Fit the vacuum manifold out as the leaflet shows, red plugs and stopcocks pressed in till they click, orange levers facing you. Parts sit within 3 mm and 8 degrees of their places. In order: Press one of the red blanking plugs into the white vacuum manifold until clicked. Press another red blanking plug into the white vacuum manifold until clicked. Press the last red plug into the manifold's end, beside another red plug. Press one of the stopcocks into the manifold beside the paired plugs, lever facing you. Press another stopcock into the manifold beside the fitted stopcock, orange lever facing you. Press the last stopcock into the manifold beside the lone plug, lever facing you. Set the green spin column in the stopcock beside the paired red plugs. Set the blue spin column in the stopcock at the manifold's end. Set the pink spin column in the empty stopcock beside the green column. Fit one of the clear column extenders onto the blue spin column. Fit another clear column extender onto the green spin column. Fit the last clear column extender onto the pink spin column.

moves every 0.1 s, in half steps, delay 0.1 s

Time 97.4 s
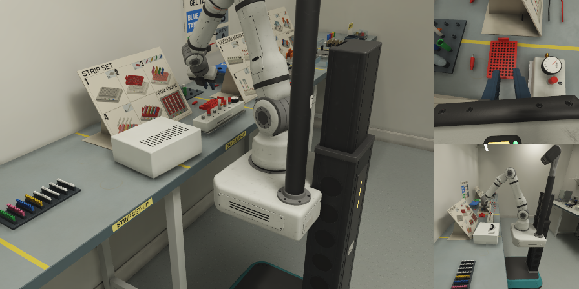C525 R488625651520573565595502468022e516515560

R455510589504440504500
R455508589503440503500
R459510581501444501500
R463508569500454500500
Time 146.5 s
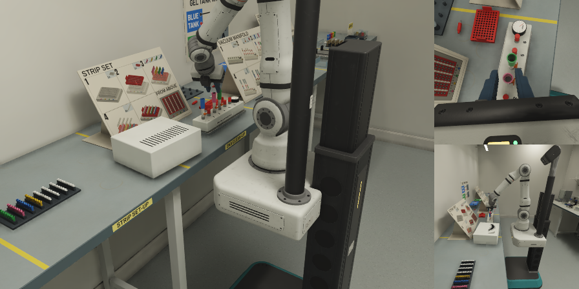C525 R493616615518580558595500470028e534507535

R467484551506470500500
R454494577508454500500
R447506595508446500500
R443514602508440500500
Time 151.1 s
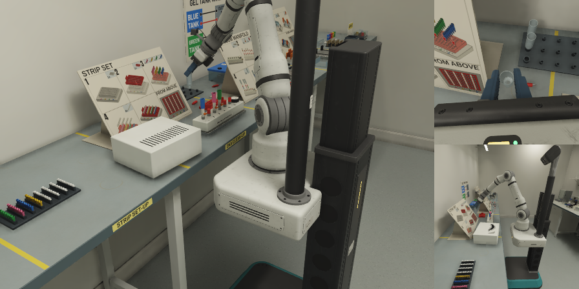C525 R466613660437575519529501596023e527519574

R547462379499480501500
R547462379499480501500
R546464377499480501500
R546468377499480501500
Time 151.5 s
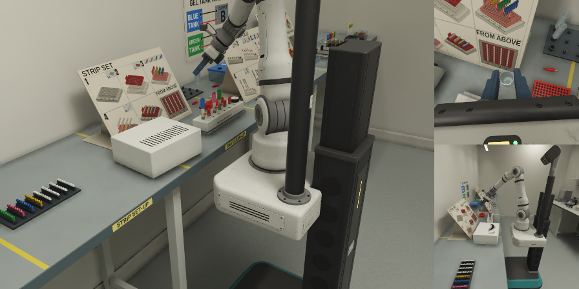C525 R476604635435575511516500599023e535510553

R549472380499482501500
R547480389500482500500
R542486403499484499500
R532492429499488499500
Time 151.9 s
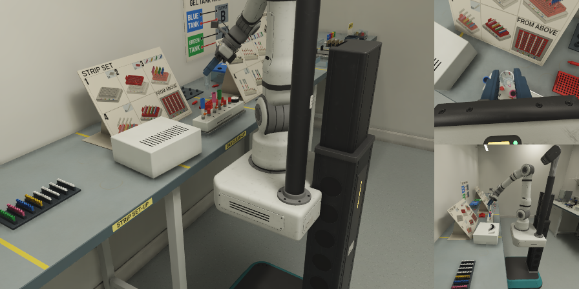C525 R487598610433574502503499600023e541507530

R522496455499492499500
R510500477
hold
hold
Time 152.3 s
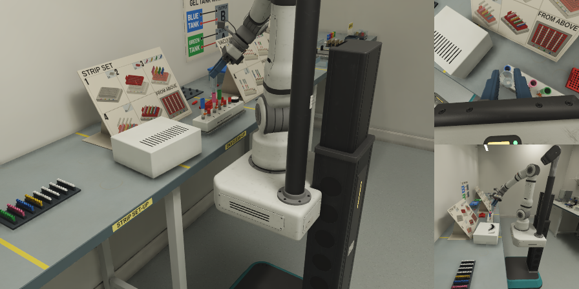C525 R492597599434575498497500600023e543507520

hold
R482502500
R465504500
R459506501
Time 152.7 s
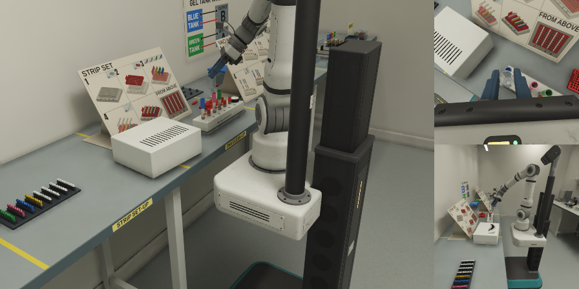C525 R489598599434575498497500600023e543507520

R467508500
R476508500
R482510500
R487510499
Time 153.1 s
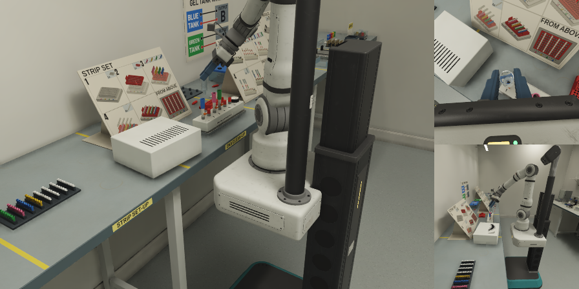C525 R482599599434575498497500600023e543507523

R494510500
R499512501
R500512500
R500512500
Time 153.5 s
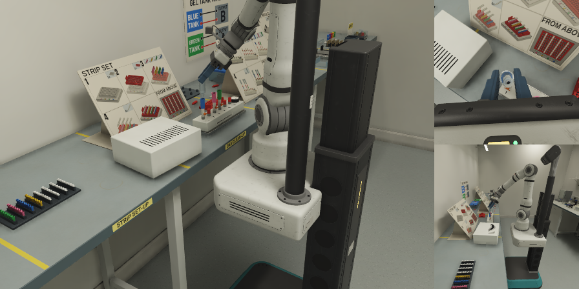C525 R481602599434575498497500600023e542507525

R500514497
R500516500
R500514500
R500510500
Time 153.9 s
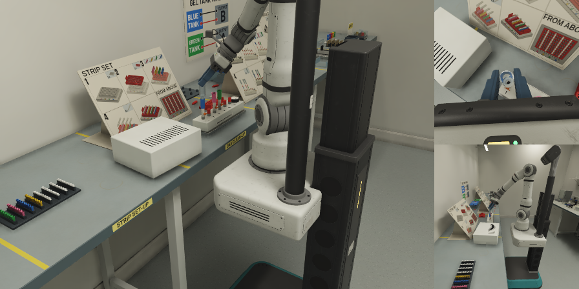C525 R481605599434575498497500600023e542507527

R500506500
hold
hold
hold
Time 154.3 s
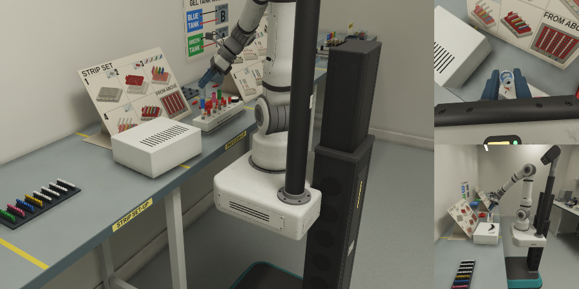C525 R481606599434575498497500600023e541507528

R500500500501500499509
R500500500
hold
hold
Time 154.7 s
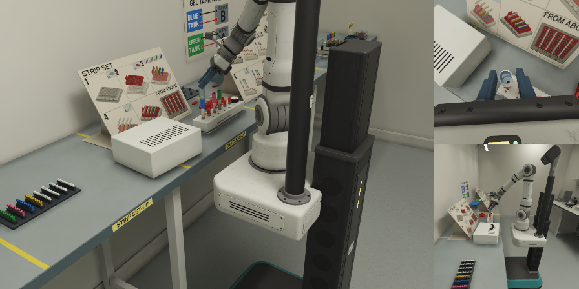C525 R481606599434575498497500600032e541507528

R500492500
R500476500
R500466503
R498466511499502501500
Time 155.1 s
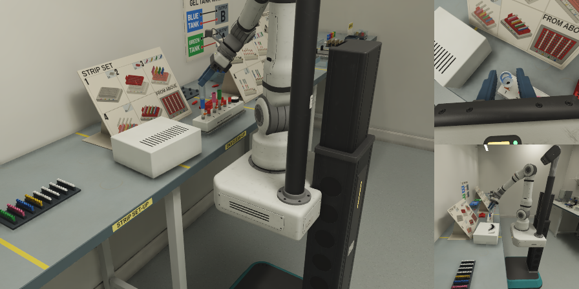C525 R481603599434575498497500600032e542507526

R490474532499504501500
R482486562499508501500
R474500592497514500500
R469514615499518499500
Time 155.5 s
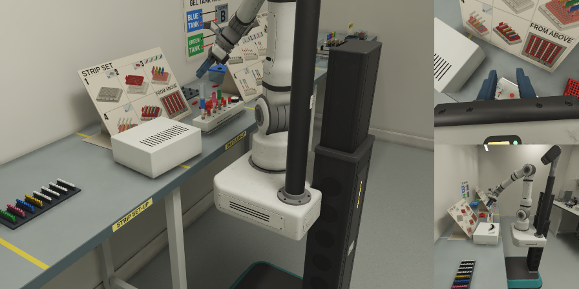C525 R478599608434575500501501600032e541507529

R467524626500518500500
R469530631501518499500
R472532633503518497500
R472532633501520499500
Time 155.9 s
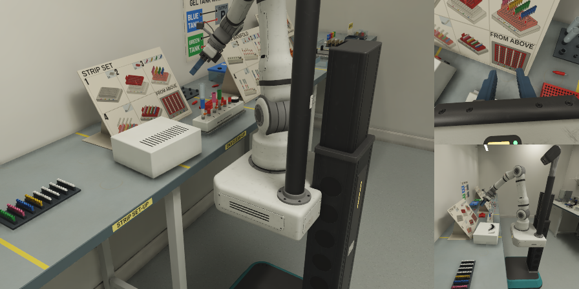C525 R472604635435576508514502599032e534510551

R467534632500520500500
R461538629499522501500
R454540623499522501500
R445542618499522501500
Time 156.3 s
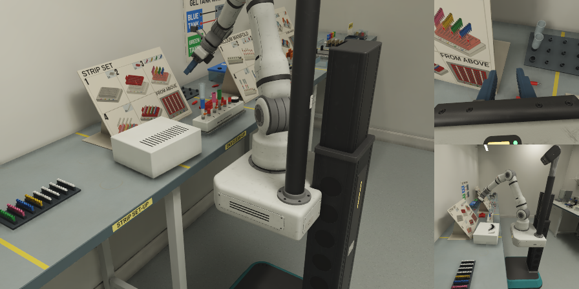C525 R464612662437576516528503596032e527518573

R436544610499524501500
R433544593501522501500
R437538570506518500500
R450526544507514498500
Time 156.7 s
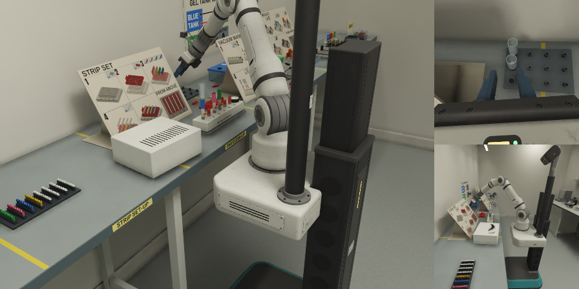C525 R450621683440576525542504590032e518532590

R466514523507508498500
R485504508
hold
hold
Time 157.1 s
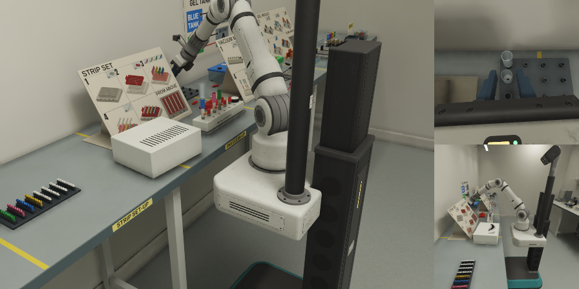C525 R444624688442575530547500588032e513537594

hold
R492508503
R483518507
R485532505
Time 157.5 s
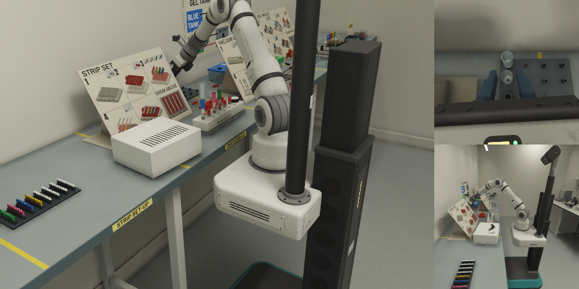C525 R443625688442575531547500588032e512537594

R489540503
R496536502
R499528501
R501514499
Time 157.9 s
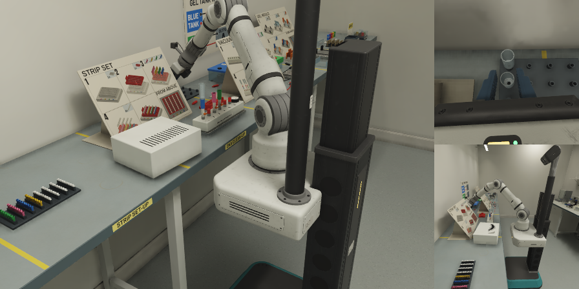C525 R441633689442575531547500588032e510541597

hold
hold
R500500500501500499500
hold
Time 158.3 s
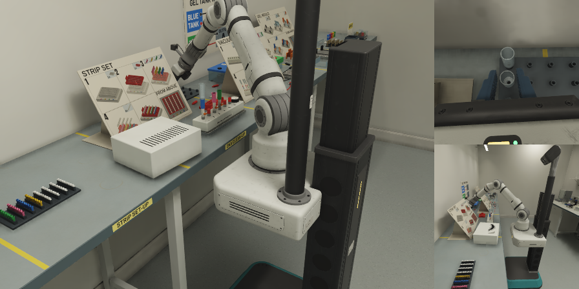C525 R441634689442575531547500588032e510542598

hold
R500498500500500500489
hold
hold
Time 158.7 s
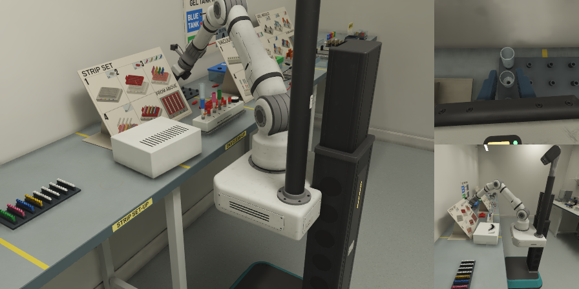C525 R441634689442576531547499588027e509542598

hold
R503496500
R503482500500500500497
R503466500
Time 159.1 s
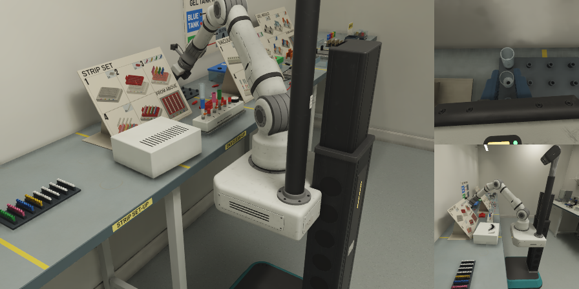C525 R441633689442576531547500588023e510542598

R508456497499500501500
R522452490496500502500
R548450473493498505500
R570448455493498505500
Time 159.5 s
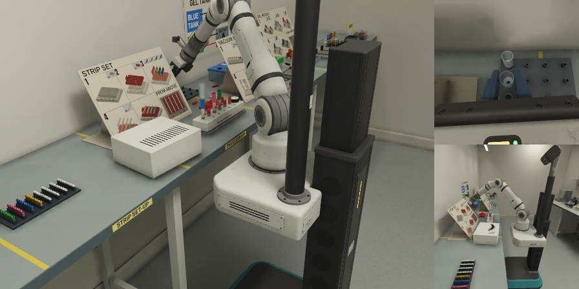C525 R445624687441575530547502588023e512538595

R580448432496498502500
R580452414500498497500
R580460402504498496500
R581464398504500496500
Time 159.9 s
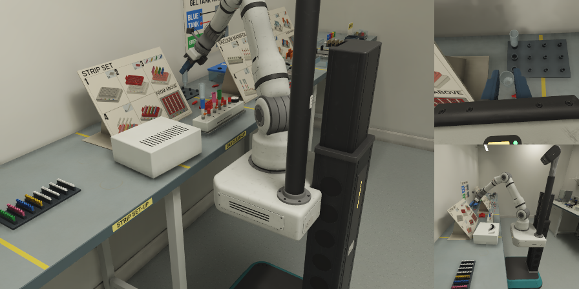C525 R462613672441575528546503589023e522524582

R581466398
R581464398
R583464399500500500500
R583464399
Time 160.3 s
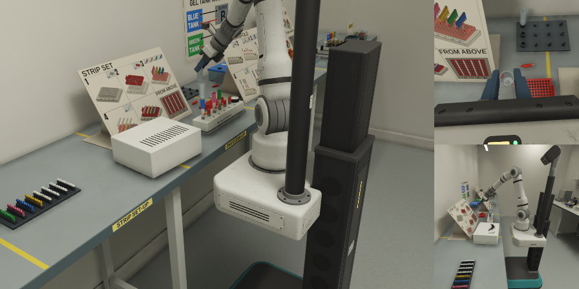C525 R479606651442576530546501589023e533512560

R581468398
R580472400501500499500
R573478407
R564484417
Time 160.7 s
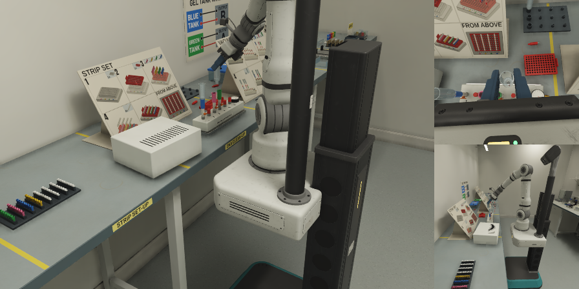C525 R497599630442575531547500588023e540507535

R548492441
R532498462
R515500481
R504500493
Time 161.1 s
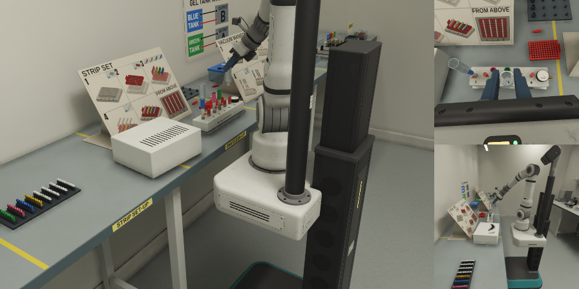C525 R506597619442575531547500588023e541507520

hold
hold
R485502511
R470506519
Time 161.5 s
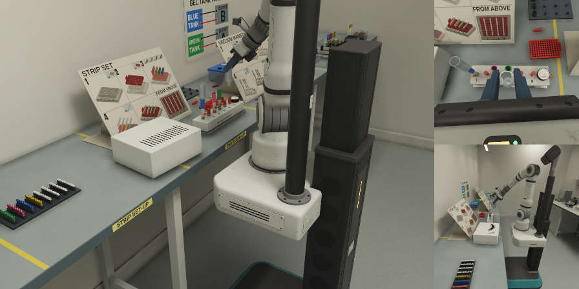C525 R506597618442576531547500589023e541507519

R466508520
R471508517
R478508512
R483512509
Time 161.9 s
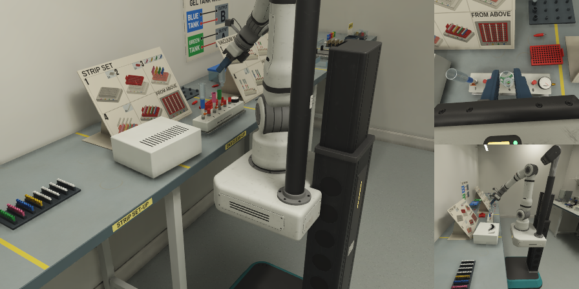C525 R499599622442576530547500589023e542507524

R490512505
R496512502
R499512501
R499512501
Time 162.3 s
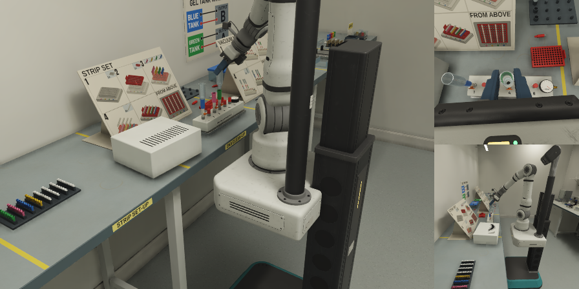C525 R497602623442576531547500588023e541507527

R500514500
R500514500
R500514500
R500512500
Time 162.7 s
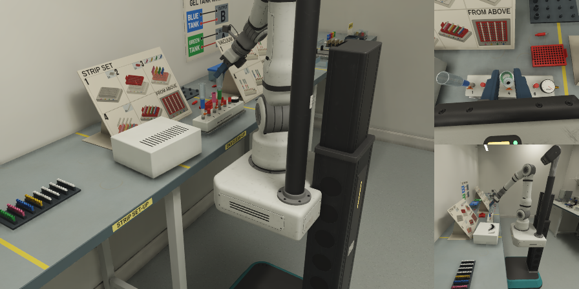C525 R497604624442576531547500588023e541507529

R500510500
R500508500
hold
hold
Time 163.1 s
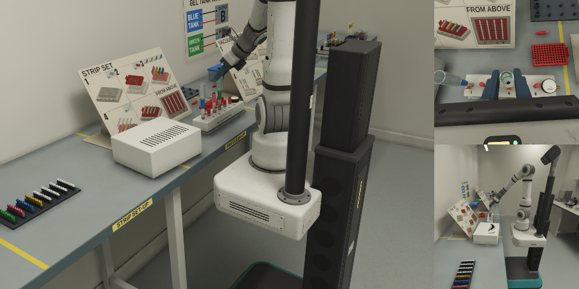C525 R497607623442576530547500588023e541507531

R500500500501502501509
hold
R500500500500500500500
hold
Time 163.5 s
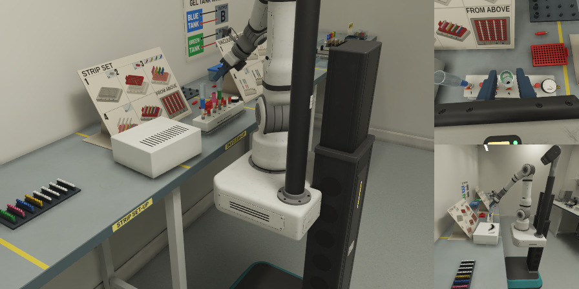C525 R497607623442575531547500588032e541507531

hold
R500488500
R500470500
R499466504
